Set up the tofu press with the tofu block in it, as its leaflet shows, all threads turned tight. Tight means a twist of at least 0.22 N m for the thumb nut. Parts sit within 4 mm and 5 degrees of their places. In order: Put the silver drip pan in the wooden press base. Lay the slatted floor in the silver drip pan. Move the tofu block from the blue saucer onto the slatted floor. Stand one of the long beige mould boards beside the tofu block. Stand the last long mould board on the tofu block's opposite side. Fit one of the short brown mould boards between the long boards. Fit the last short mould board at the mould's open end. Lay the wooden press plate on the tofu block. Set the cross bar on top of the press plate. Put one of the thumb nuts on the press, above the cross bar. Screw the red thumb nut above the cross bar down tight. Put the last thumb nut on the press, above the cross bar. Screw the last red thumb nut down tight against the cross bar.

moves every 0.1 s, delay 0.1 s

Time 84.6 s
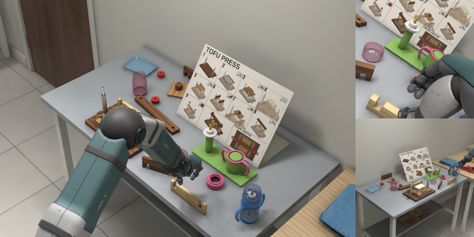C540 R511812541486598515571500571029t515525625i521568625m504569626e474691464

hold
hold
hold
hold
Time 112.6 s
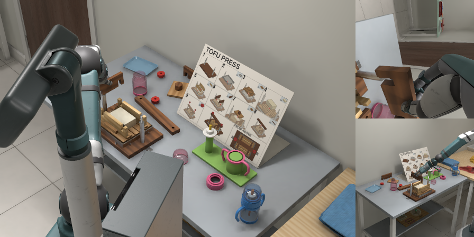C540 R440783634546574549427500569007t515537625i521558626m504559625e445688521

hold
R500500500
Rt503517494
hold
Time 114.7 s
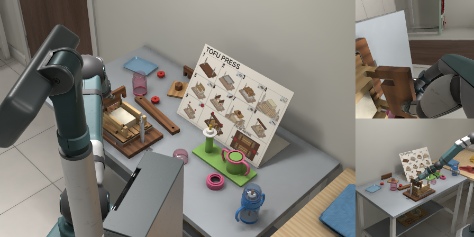C540 R441799635546574549428498570007t515537625i521558626m504559625e444699527

R501518500
R500514499501500500500
R500511499
R500509500
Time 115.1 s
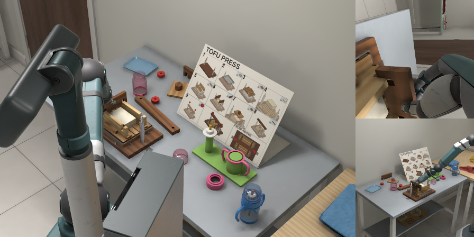C540 R441807634546574549429498570007t515537625i521558626m504559625e444703529

R500505500
hold
hold
R500500500
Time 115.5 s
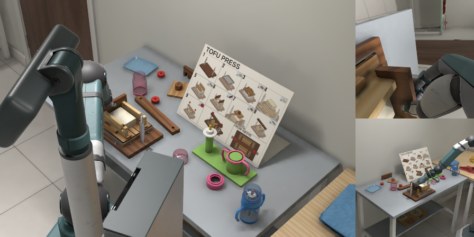C540 R441808634546574549429498570007t515537625i521558626m504559625e444704529

R500501500
R500506500
R500511500
R500512500
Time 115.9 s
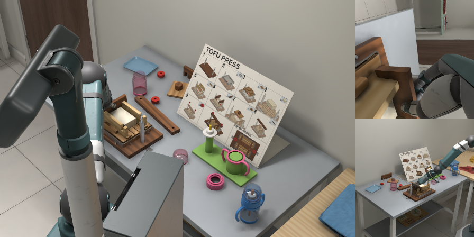C540 R441811634546574549429498570007t515537625i521558626m504559625e444706530

R500510500
hold
hold
R500502500
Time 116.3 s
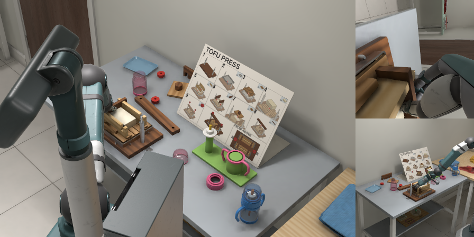C540 R441813635546574550429498570007t515537625i521558626m504559625e444708531

hold
Rt502513496i499490496m500496498
R499500500t501504499i500497499m500499499
R499498500t500499500i500501500m500501500
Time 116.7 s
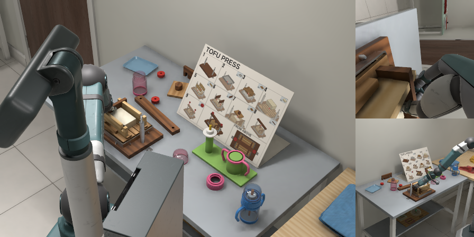C540 R441814635546574549429498570008t515536625i521558626m504559625e444708531

R499497500t500497500i500503500m500503500
R499497501t500495500i500505500m500505500
Rt500494499i500506499m500506500
R500499500t500496499i500503499m500501500
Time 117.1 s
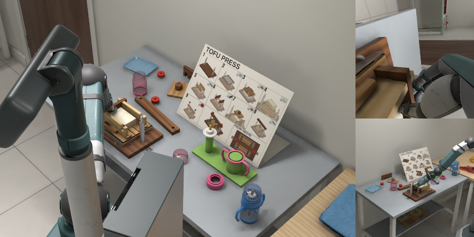C540 R441813635546574549429498570019t515530624i521564626m504565625e444708530

Rt500499500
Ri500499500
R500497500
R500486500
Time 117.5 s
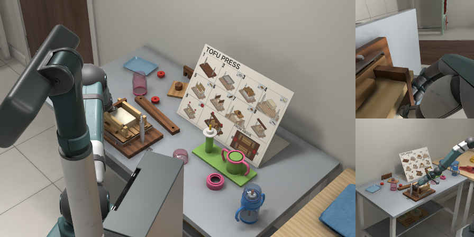C540 R441812635546574549429498570018t515530625i521564625m504563625e444707530

R500472500t500496500i500503500m500504500
R500464500
R500462500
R500466500
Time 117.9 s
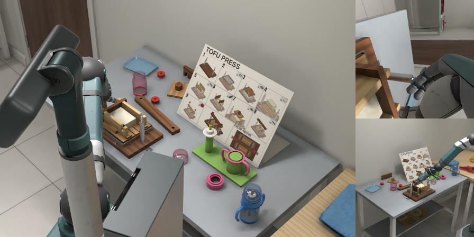C540 R441798635546574550428497570025t515527625i521566625m504567625e444698526

R500473500
R500484500
hold
hold
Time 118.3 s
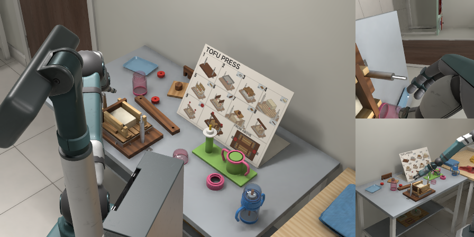C540 R441791635546574550428498570026t514526625i521567625m504567625e445693524

hold
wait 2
B502500498
B506500494
R500500500 B512500489
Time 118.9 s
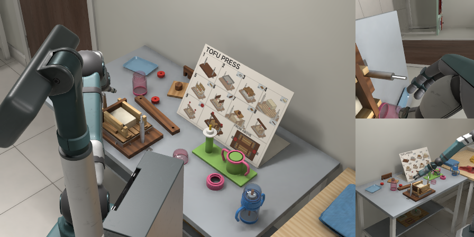C540 R441791635546574549429498570026t514526625i521567625m504567625e444693524

B519500483
B526499477
R500500500 B533499471
B539499467
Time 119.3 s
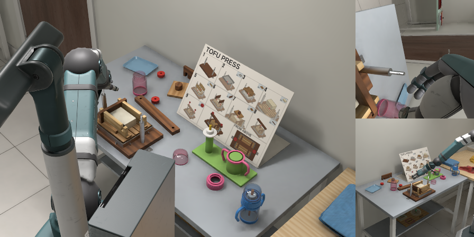C540 R444791640549574546434498575026t514526625i521567625m504567625e440693529

B544499463
B549498457
R501501501 B554498453
B558497450
